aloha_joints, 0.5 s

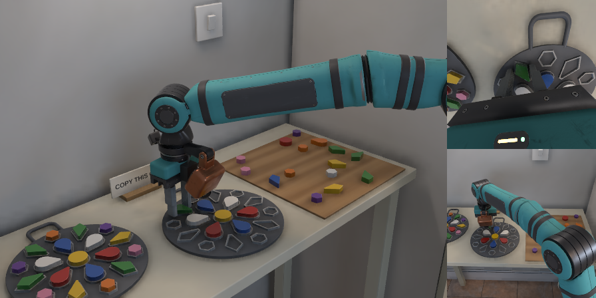R joints -37 24 77 0 79 -151, 724 502 25, 0 0 -100, 15 -99 0, 34. Camera -45 1062 597, 67 -61 -42, -68 -74 -2
[-0.647, 0.415, 1.352, 0.001, 1.372, -2.643, 0.31]

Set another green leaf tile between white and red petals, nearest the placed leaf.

[-0.639, 0.381, 1.345, -0.003, 1.407, -2.606, 0.29]
